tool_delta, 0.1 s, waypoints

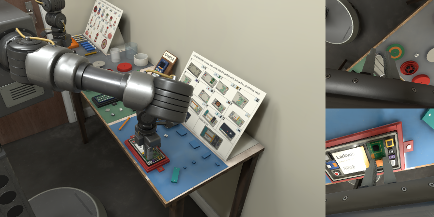R -53 766 736, 0 100 0, 54 0 -84, 15. L -509 646 1304, 0 100 0, 37 0 93, 18. Base. Camera 797, 0 60 80, 100 0 0

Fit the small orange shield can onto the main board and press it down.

R500500501501500500498 L500500500499500500500 B500500501
